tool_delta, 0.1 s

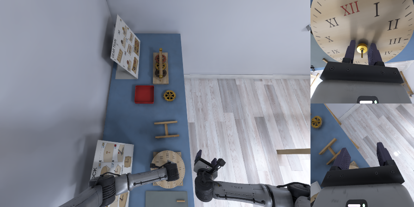R 266 750 -11, 38 64 66, 87 0 -50, 71. L 80 933 -80, -1 100 0, 41 1 91, 35. Base. Head 0 69. Camera 984, 0 93 36, 100 0 0

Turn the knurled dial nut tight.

R500500500500500500500 L499500499500501442500 B500500500
